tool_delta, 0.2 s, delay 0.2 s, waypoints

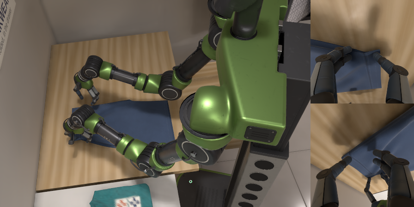R -390 1203 975, -5 99 -11, 92 0 -39, 50, tips 0 -34 145, 12 33 147, -12 33 147. L -409 1262 791, 2 99 12, -99 0 14, 50, tips 0 34 145, 12 -32 147, -12 -33 147. Base. Camera 1453, -4 79 61, 100 5 0

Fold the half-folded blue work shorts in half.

R489476511499500497501t500500500i500500500m500500500 L505504477500500498501t500500500i500500500 B500500500
